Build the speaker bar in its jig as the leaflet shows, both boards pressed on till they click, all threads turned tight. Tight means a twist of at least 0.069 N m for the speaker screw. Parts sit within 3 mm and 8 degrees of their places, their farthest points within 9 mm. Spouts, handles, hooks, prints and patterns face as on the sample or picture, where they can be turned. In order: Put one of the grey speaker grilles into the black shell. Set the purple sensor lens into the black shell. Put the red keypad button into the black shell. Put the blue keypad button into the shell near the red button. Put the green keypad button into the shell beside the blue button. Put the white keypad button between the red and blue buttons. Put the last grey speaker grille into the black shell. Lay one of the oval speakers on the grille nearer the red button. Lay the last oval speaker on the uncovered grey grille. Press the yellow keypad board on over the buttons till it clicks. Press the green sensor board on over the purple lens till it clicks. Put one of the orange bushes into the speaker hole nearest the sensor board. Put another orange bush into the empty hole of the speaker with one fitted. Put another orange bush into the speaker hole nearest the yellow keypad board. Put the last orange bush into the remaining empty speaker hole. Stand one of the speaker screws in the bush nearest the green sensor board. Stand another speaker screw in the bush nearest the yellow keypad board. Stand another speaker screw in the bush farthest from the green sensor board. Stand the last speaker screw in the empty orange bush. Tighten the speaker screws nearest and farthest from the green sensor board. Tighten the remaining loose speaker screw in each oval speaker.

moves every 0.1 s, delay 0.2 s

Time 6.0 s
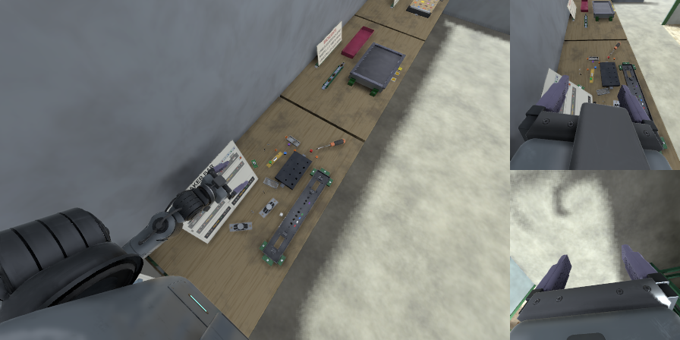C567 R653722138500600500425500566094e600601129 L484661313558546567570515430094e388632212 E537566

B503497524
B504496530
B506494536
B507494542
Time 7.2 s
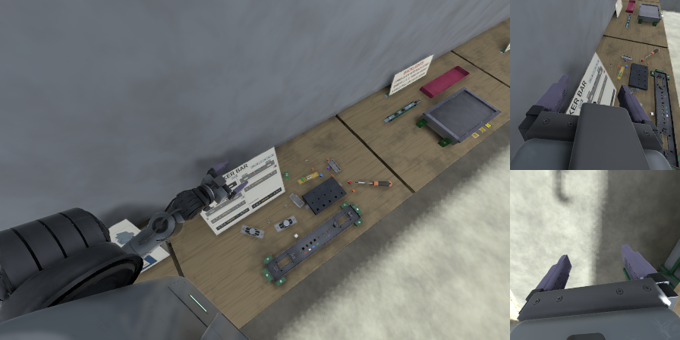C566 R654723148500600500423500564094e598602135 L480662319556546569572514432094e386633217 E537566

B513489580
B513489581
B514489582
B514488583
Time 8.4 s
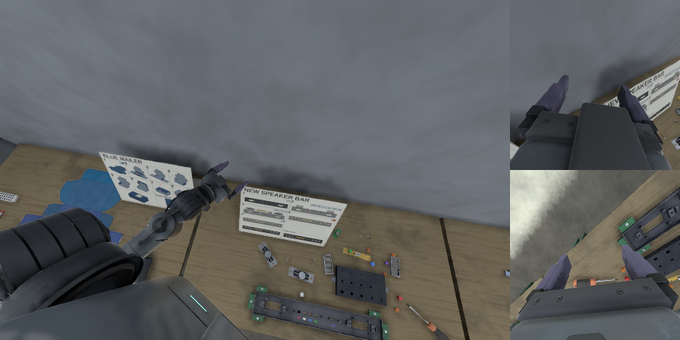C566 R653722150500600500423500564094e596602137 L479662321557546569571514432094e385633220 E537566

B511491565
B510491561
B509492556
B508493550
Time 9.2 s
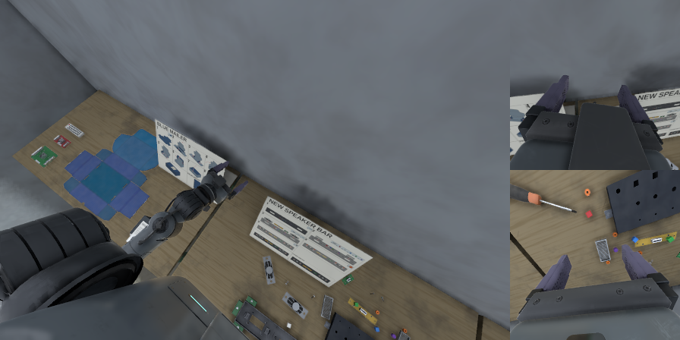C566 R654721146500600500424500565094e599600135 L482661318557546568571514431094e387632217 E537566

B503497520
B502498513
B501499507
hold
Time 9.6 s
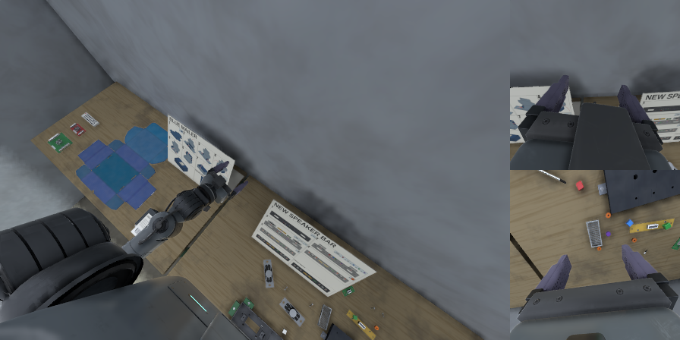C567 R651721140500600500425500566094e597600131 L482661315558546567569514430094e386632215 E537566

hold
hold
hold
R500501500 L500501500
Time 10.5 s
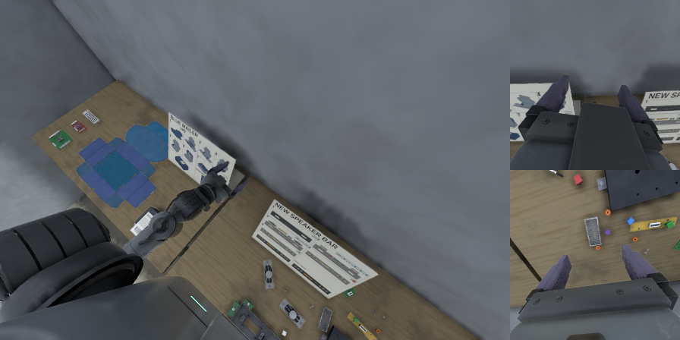C566 R656722142500600500425500566094e602600133 L486662316558546567570514430094e391631215 E537566

R500523500e500523501 L500522500e500521500
R500519500e500519499 L500520500e500521500
R500518500e500519499 L500519500e500520500
R500519500e500519500 L500518500e500519500
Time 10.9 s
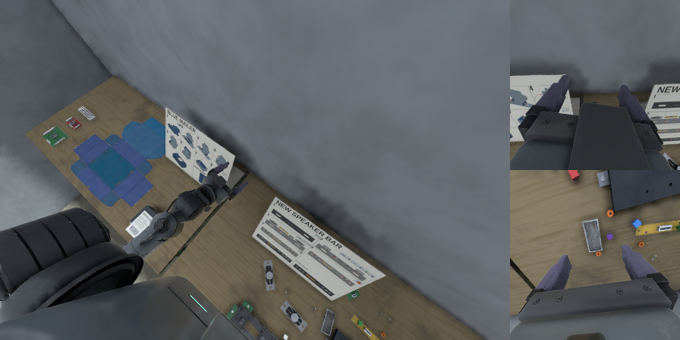C567 R656720138500600500425500566094e602598130 L486660312558546567570515430094e391628211 E537566

R500516500e501516498 L500515500e499519500
R501508500e501508496 L500508500e499515500
hold
hold
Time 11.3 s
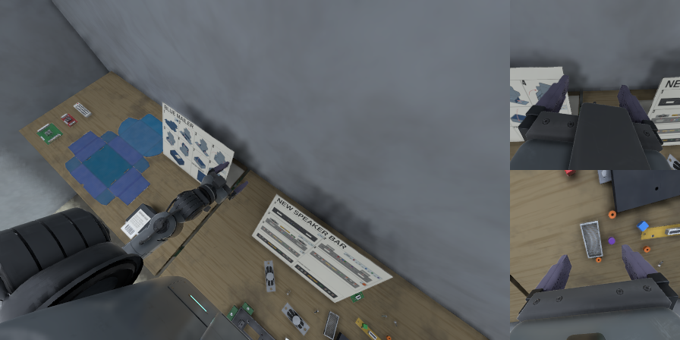C566 R653723143500600500425500566094e600602135 L484662318558546567570515430094e388632216 E537566

hold
hold
hold
E488500
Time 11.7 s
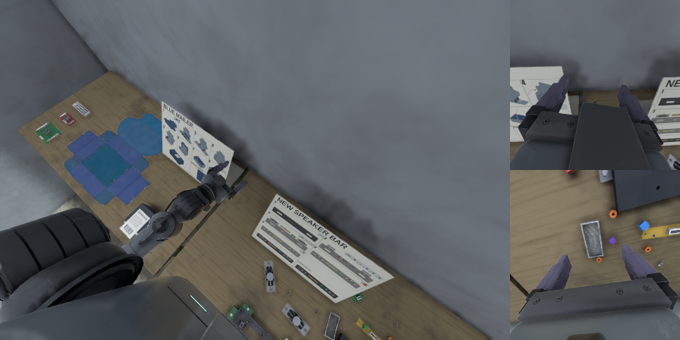C566 R654721143500600500425500566094e600600134 L484661318558546567570515430094e388632216 E537566

E462502
E429503
E400504
E385505
E387505
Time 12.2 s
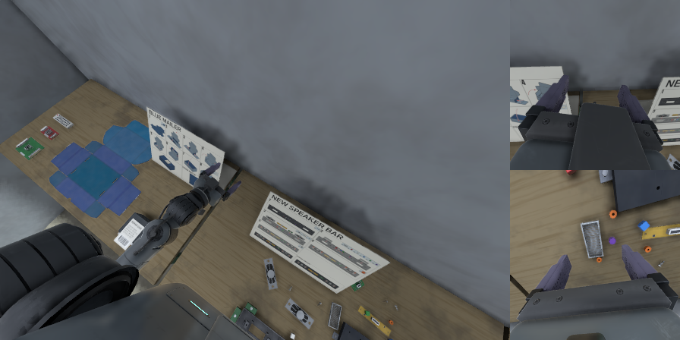C566 R661721157500600500419500559094e609600144 L477661316552546572576515436094e390632207 E529567

E407504
E441502
hold
hold
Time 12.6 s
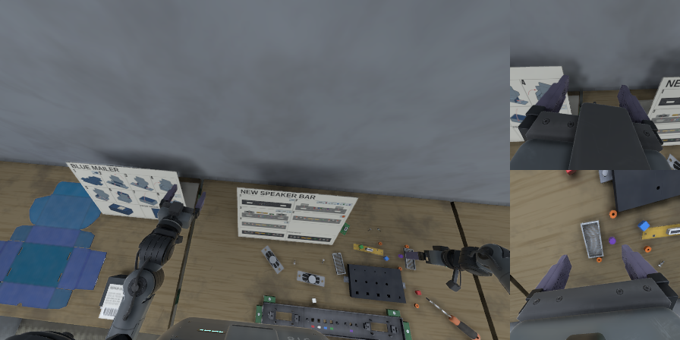C567 R678720236500600500401500516094e637600201 L442660295514546588596514477094e414631159 E502568

hold
hold
hold
hold
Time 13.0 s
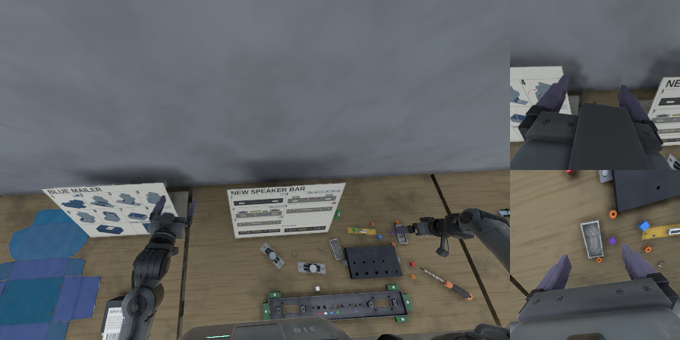C568 R676720265500600500400500501094e641600223 L434660286500546589599515492094e427631147 E496568

R500500500500500500460
R500500500500500500460
R500500500500500500460
R500500500500500500460
R500500500500500500469
hold
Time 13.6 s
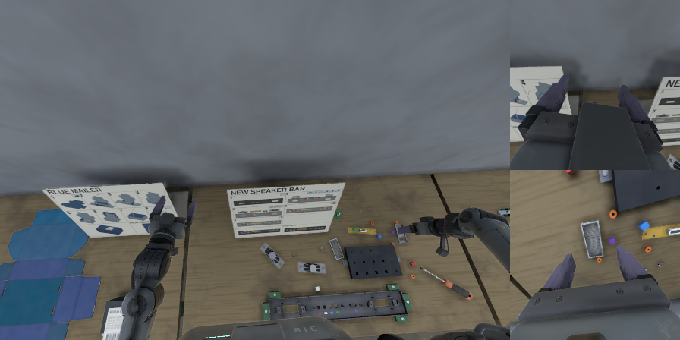C568 R676720265500600500400500501070e641600223 L434660286500546589599515493094e427631147 E496568

hold
hold
R500501500
R500505499
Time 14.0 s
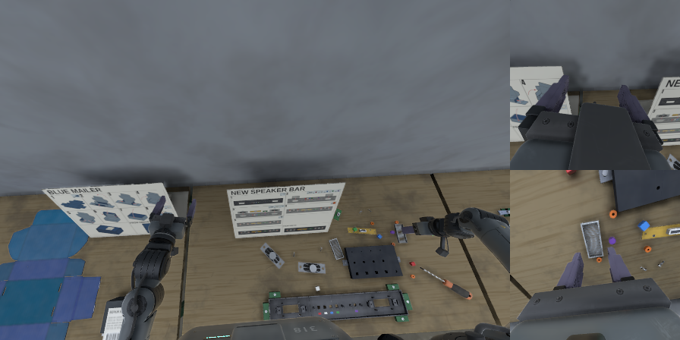C568 R676720265500600500400500501046e641600223 L434660286500546589599515493094e427631147 E496568

R500510497
R501517496500501500500
R502521495
R501520496
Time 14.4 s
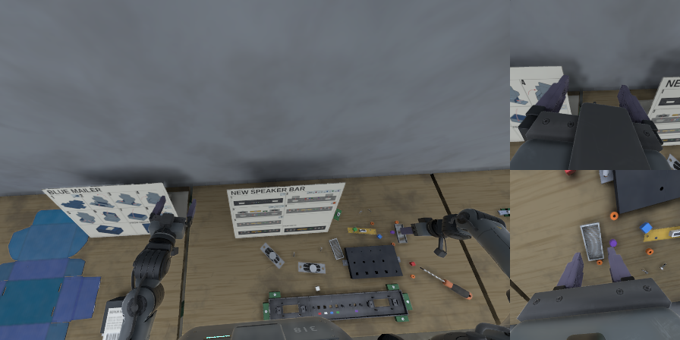C568 R676724264500600500400500501046e640602224 L434660286500546589599515493094e427631147 E496568

R501516498
R501515500
R500515500
R499512500
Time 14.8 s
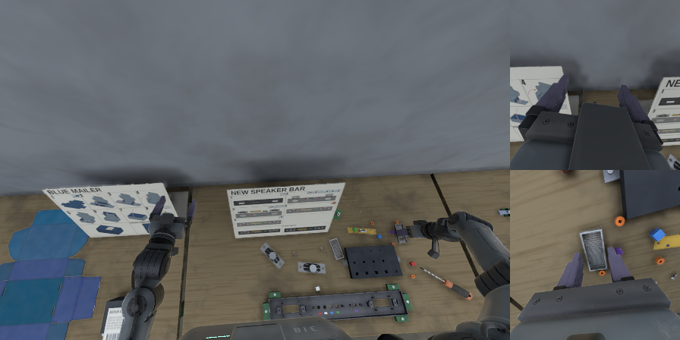C568 R677729264500600500400500502046e635608230 L433658288500546589599515493094e427629149 E496568

R500508500
hold
hold
hold
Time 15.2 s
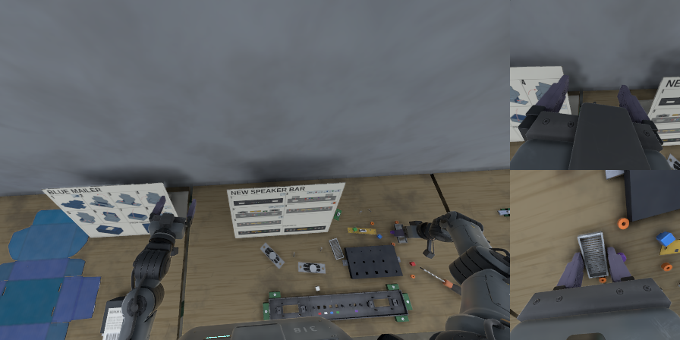C568 R677736263500600500400500502046e629616235 L434660286500546589599515493094e427631147 E496568

R500500500500501500488
R500500500
hold
hold
hold
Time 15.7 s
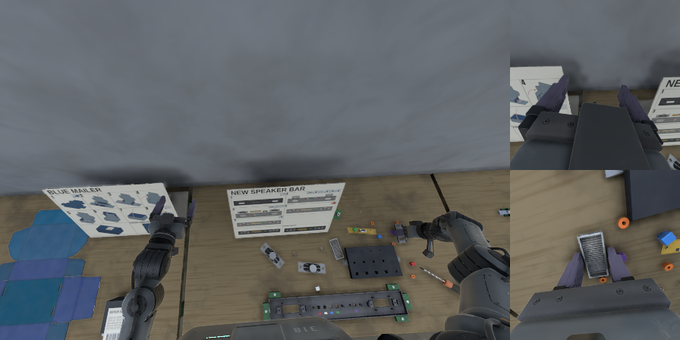C568 R677736263500600500400500502046e629616235 L434660286500546589599514493094e427631147 E496568

hold
hold
hold
R500493500
R500483499
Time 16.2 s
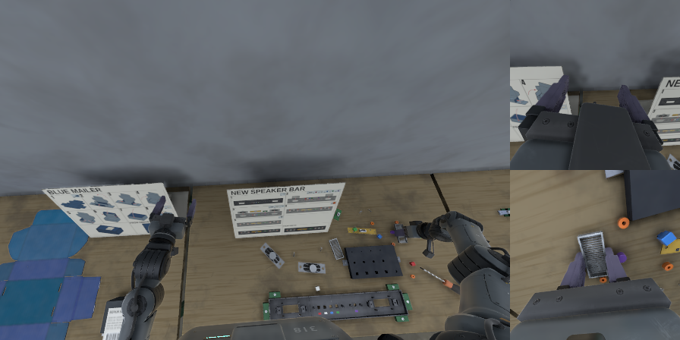C568 R677736263500600500400500503038e629616235 L434660286500546589599515493094e427631147 E496568

R501470497500498500500
R499463497501496500500
R491470489501489500500
R482482478500481501500
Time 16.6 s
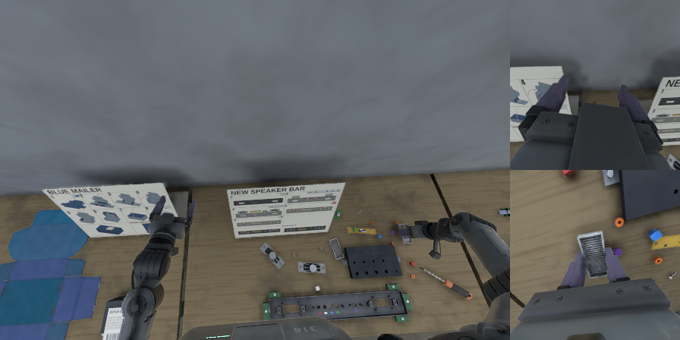C568 R677725264501600500400501501038e636606227 L433658288500546589599514493094e427629149 E496568

R473493467500472501500
R469498461500466501500
R467500457500464501500
R467501457500464501500
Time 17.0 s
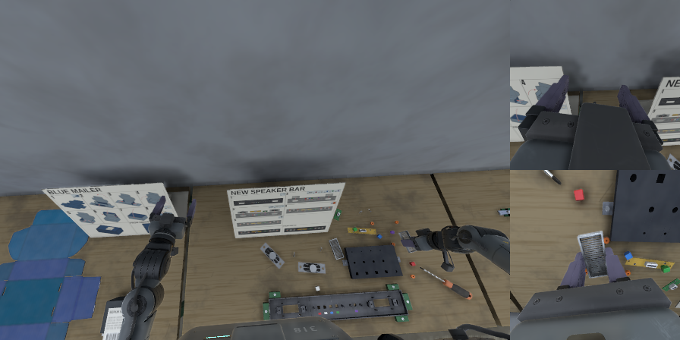C568 R669720251501600500406501467038e646589216 L434660286500546589599514493094e427631147 E496568

R468501457500463500500
R468500457500463500500
R469500457500464500500
R469500458500464500500
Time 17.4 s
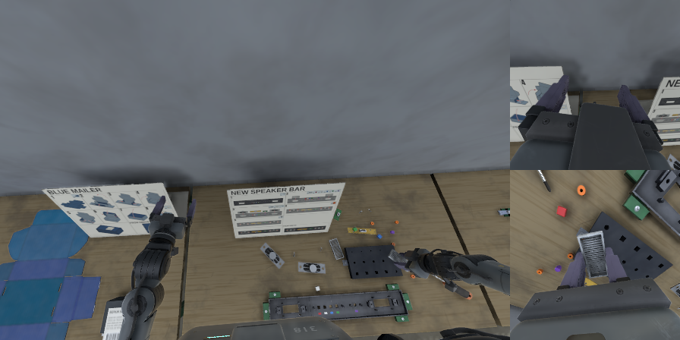C568 R654718234500600500437500422038e648575218 L433658288500546589599515493094e427629149 E496568

R470500459500465500500
R472500462500467500500
R479500471500475500500
R486500482500485500500
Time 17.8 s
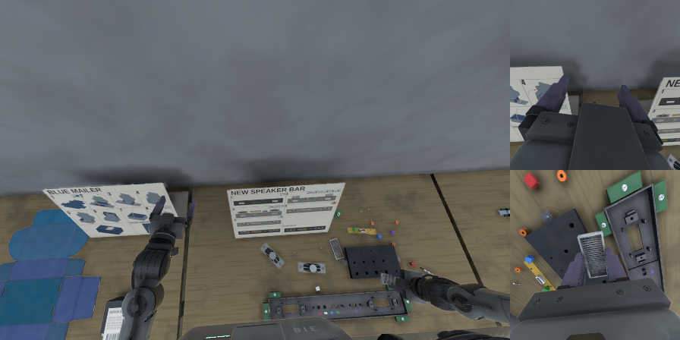C568 R641720213500600500486500401038e648574217 L434660286500546589599515493094e427631147 E496568

R494500492500493501500
R498500497499497501500
hold
hold
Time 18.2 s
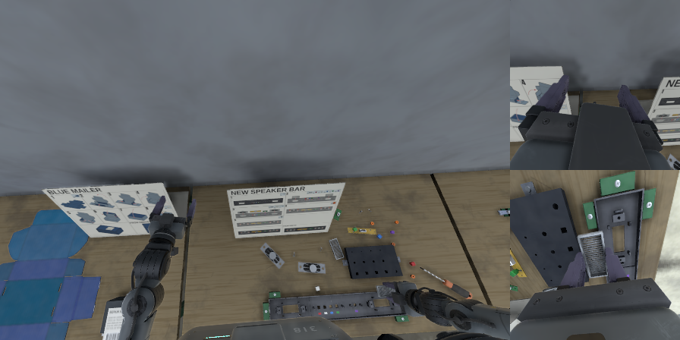C568 R636720206500600500507500400038e648576215 L434660286500546589599515493094e427631147 E496568

B499500500
B492500499
B479500497
B468500495
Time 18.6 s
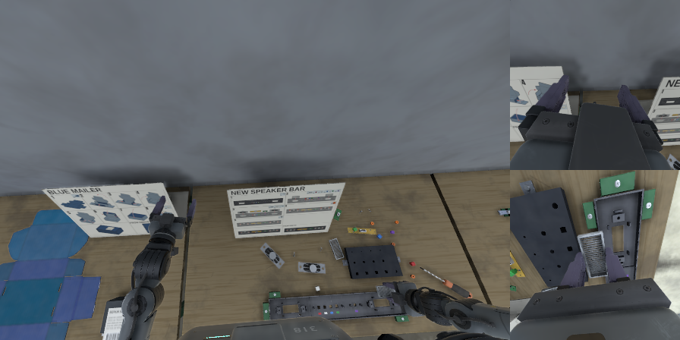C568 R636720206500600500508500400038e648576215 L434660286500546589599515493094e427631147 E496568

B469501495
B482501497
hold
hold
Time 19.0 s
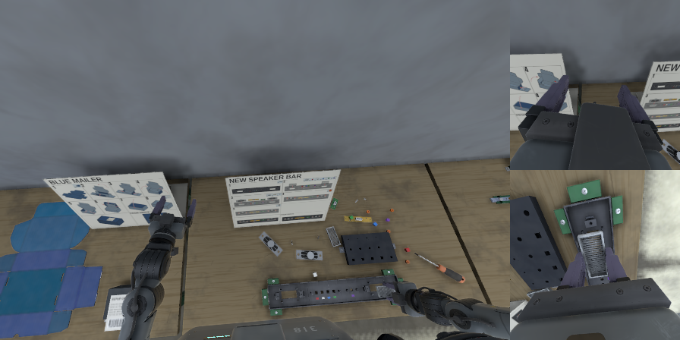C569 R636719202500600499507499400038e649575213 L435660282500546589599514492094e428631145 E496568

R501500501
hold
hold
hold
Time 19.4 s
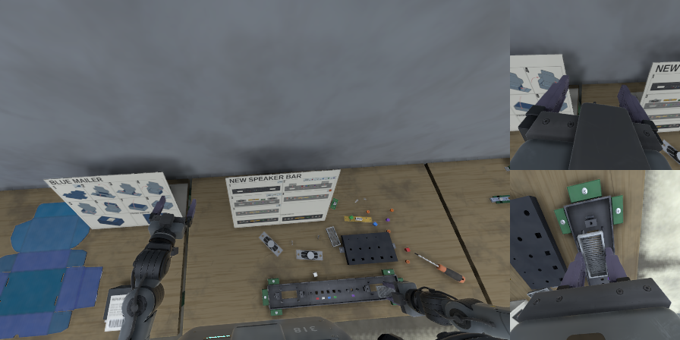C568 R635720205500600500507500400038e648576214 L434660287501546589599514492094e426631148 E496568

R500506500
R500512500
R500515500
R500515500
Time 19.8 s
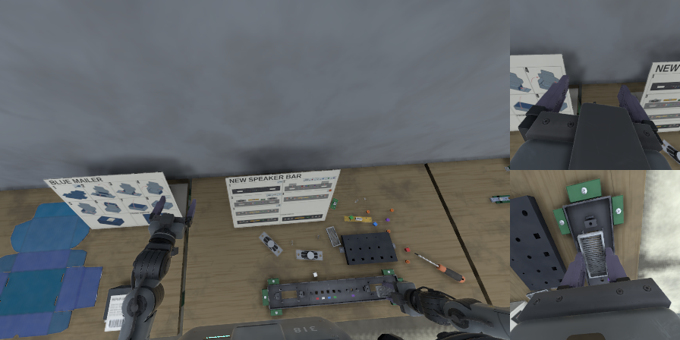C568 R635722205499600500507500400038e648577213 L434660287501546589599514492094e426631148 E496568

R500513500
R500510500
R500507500
R500505500
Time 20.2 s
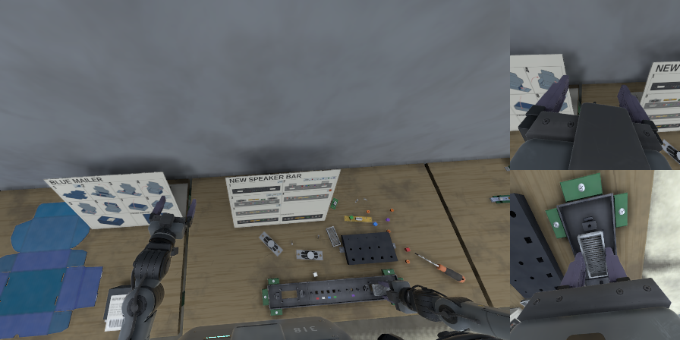C568 R635728205499600499506500400038e647582208 L434660287501546589599515492094e426631148 E496568

R500503500
hold
R501501500
hold
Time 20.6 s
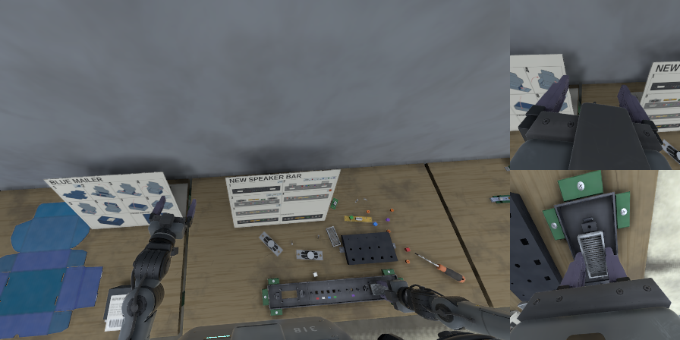C568 R635730205500600500507500400038e647585207 L434660287501546589599515492094e426631148 E496568

R500500500
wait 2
R499503500501500499500
R498506500
R498507500
